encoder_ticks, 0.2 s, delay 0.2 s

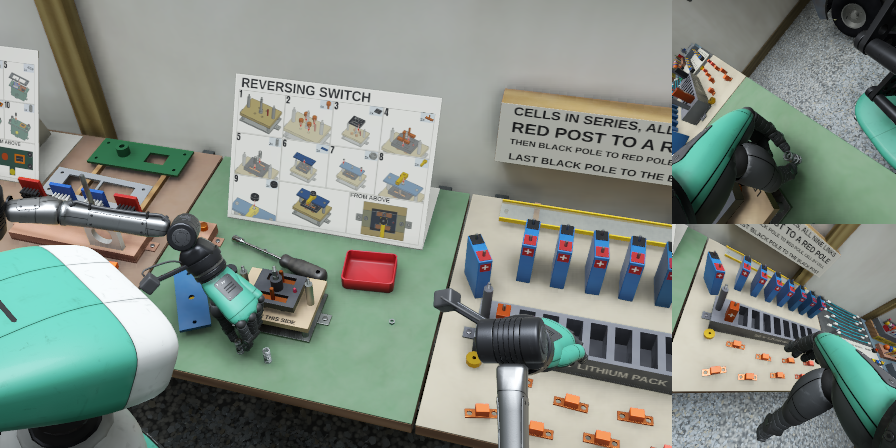R joints 73 65 -39 109 -113 89 -147, 535 -308 1069, 0 0 -100, 100 0 0, 96, tips 15 -12 123, 21 106 124, 4 106 125, -13 107 122, -28 104 102. L joints 113 72 -117 121 116 -49 -51, 393 166 880, -1 -1 -100, -8 100 0, 7, tips 15 -32 125, 16 -63 126, 7 -44 68, -10 -42 61, -22 -40 55. Torso joints 225. Base. Camera -41 -550 1926, 50 52 -69, 68 -73 -5
2881,2789,1605,3285,757,3063,373,96,15,-12,123,21,106,124,4,106,125,-13,107,122,-28,104,102,3329,2866,714,3424,3368,1494,1470,7,15,-32,125,16,-63,126,7,-44,68,-10,-42,61,-22,-40,55,225,0,0,2048

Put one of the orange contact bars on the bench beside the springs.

2881,2789,1605,3285,757,3063,373,96,15,-12,123,21,106,124,4,106,125,-13,107,122,-28,104,102,3332,2867,717,3425,3369,1490,1472,9,15,-30,125,15,-63,126,6,-44,71,-10,-40,65,-21,-39,58,225,0,0,2048
